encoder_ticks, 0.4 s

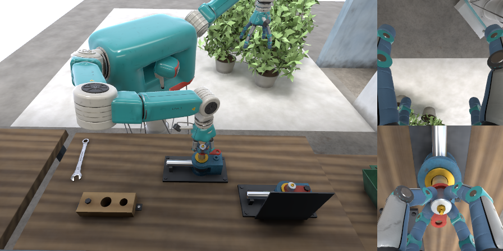R joints 95 43 -88 98 98 -76 -18, 457 -113 138, 3 1 -100, -1 100 1, 18, tips 0 -14 122, 16 0 122, 0 17 123, -16 0 122. L joints 143 100 -114 121 -57 98 -46, 309 372 349, 0 0 -100, 0 -100 0, 126, tips 0 73 123, 73 0 123, 0 -73 123, -73 0 123. Torso joints 462. Base. Camera 758 -487 727, -50 50 -70, 70 72 1
3132,2540,1044,3167,3163,1187,1848,18,0,-14,122,16,0,122,0,17,123,-16,0,122,3676,3186,746,3428,1400,3166,1526,126,0,73,123,73,0,123,0,-73,123,-73,0,123,462,0,0,2048

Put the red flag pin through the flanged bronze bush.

3132,2537,1028,3168,3159,1204,1850,3,0,9,107,-17,3,96,-1,-20,92,18,3,95,3677,3186,747,3427,1401,3168,1526,126,0,73,123,73,0,123,0,-73,123,-73,0,123,461,0,0,2048
